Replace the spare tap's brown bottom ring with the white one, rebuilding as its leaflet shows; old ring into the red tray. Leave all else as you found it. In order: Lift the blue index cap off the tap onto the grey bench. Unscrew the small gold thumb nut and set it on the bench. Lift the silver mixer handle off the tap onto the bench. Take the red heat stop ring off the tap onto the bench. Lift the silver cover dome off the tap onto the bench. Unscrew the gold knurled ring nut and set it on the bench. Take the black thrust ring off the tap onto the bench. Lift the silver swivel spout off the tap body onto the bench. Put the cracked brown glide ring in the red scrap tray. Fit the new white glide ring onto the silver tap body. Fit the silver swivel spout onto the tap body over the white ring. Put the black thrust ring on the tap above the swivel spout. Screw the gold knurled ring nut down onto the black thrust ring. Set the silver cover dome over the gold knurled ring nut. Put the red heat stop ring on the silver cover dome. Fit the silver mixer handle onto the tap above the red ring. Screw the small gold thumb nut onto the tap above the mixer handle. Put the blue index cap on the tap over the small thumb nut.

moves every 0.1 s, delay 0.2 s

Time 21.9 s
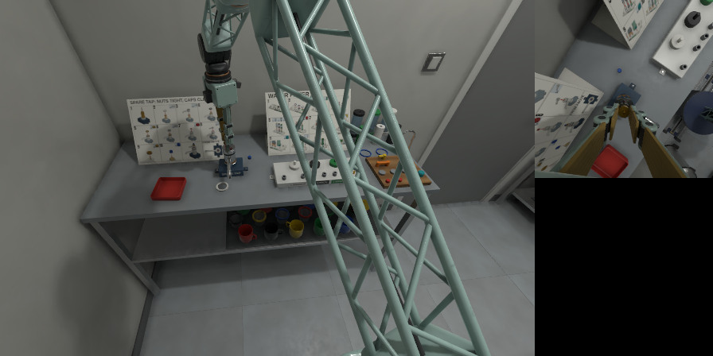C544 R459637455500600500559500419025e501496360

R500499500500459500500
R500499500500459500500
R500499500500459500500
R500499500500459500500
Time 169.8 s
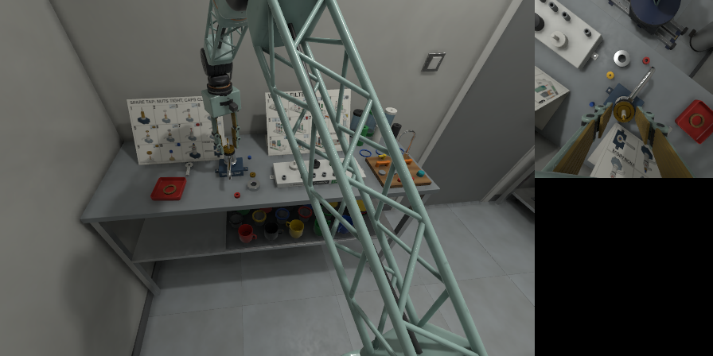C544 R459647455500600500418500442057e500501363

R500500500500459500500
R500500500500459500500
R500500500500459500500
R500500500500459500500
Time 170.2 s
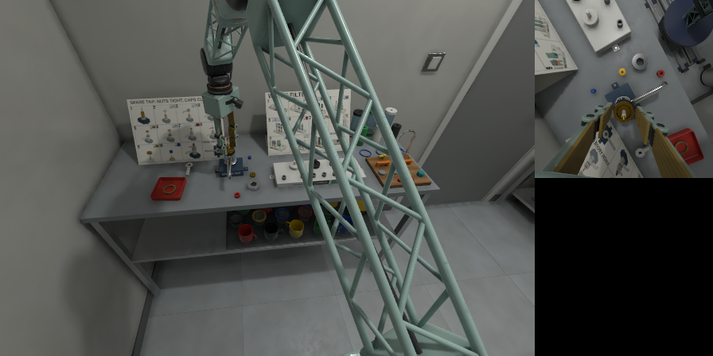C544 R459647455500600500455500411057e500501363

R500499500500459500500
R500500500500459500500
R500500500500459500500
R500500500500459500500
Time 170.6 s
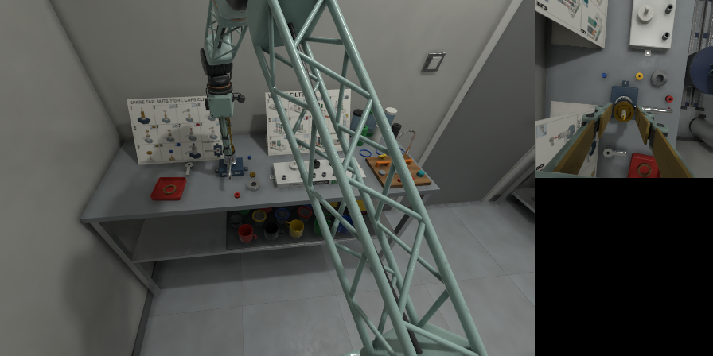C544 R459647455500600500514500401057e500500363

R500500500500459500500
R500500500500459500500
R500500501500459500500
R500500500500459500500
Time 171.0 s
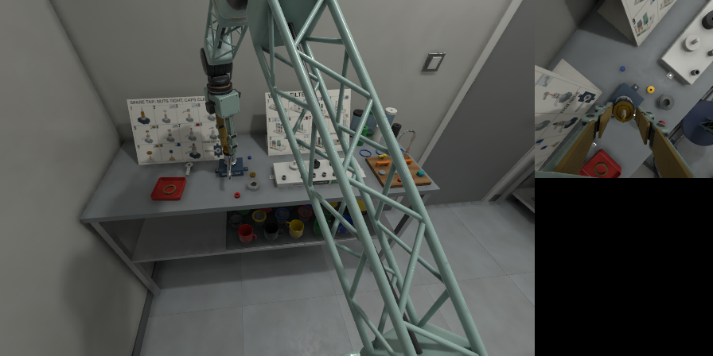C544 R459647455500600500568500426057e500500363

R500500500500459500500
R500500500500459500500
R500500500500460500500
R500500500500460500500
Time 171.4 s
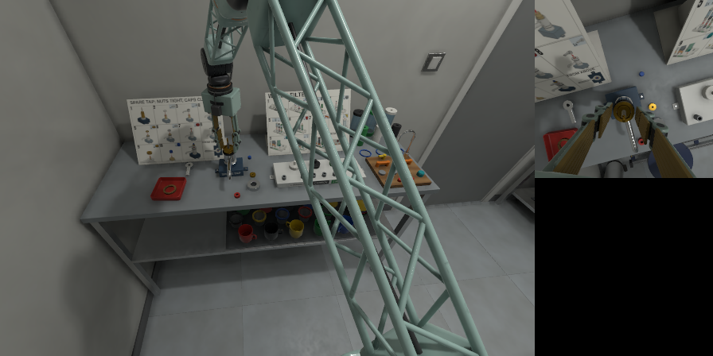C544 R459647455500600500598500478057e500500363

R500500500500459500500
R500500500500458500500
R500500500500459500500
R500500500500460500500
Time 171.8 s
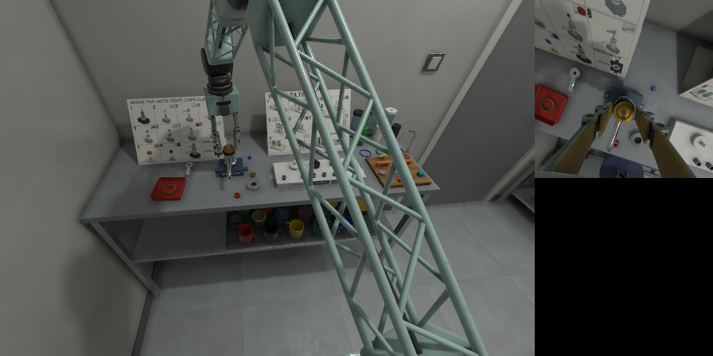C544 R459647455500600500593500537057e500500363

R500500500500459500500
R500500500500459500500
R500500500500459500500
R500500500500459500500
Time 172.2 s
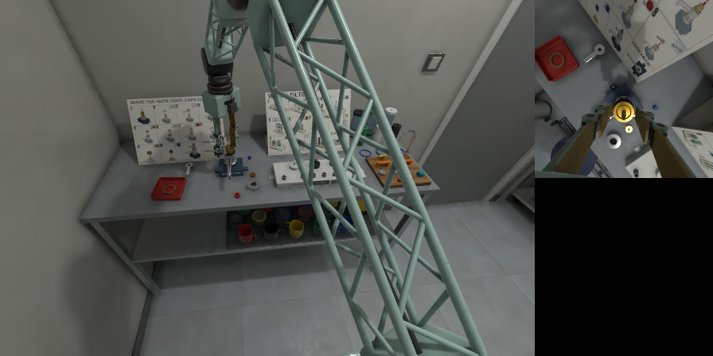C544 R459647455500600500555500583057e500501363

R500500500501459500500
R500500500501459500500
R500499500500459500500
R500500500500459500500
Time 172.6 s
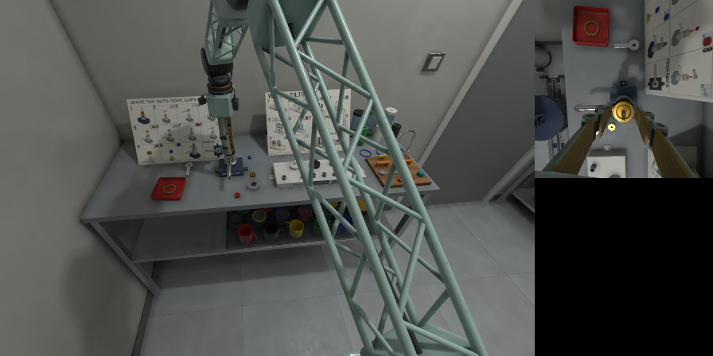C544 R459647455500600500498500600057e500500363

R500500500500459500500
R500500500500459500500
R500500500500459500500
R500500500500459500500
